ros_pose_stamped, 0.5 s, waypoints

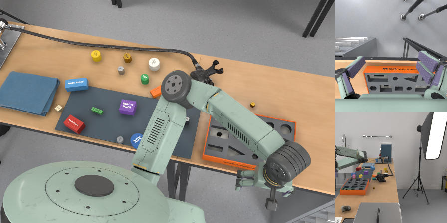R 358 -345 90, 0 0 -100, 0 100 0, 120. Camera 88 -147 1000, 45 12 -89, 22 -98 -2
pose: {position: {x: 0.3582, y: -0.3449, z: 0.0900}, orientation: {x: 0.000, y: -1.000, z: 0.000, w: 0.000}}
gripper: {position: 0.1200}

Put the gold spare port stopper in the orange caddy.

pose: {position: {x: 0.3826, y: -0.3394, z: 0.0950}, orientation: {x: 0.042, y: -0.999, z: 0.000, w: 0.000}}
gripper: {position: 0.0800}
